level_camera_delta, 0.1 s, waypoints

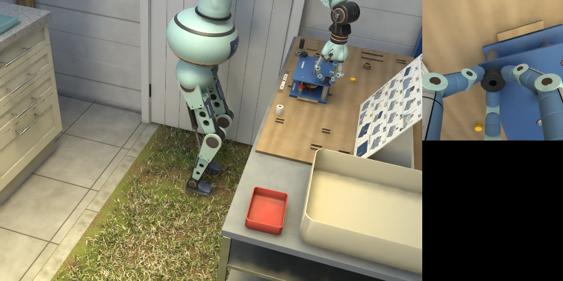R 501 799 1526, 0 100 0, -46 0 89, 22, tips 0 -19 146, 16 10 146, -16 10 146. Base. Camera 1755, 5 59 80, 100 -8 0

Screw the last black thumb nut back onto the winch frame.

R501502500501500500485t500511495i487494494m516491492 B500500500
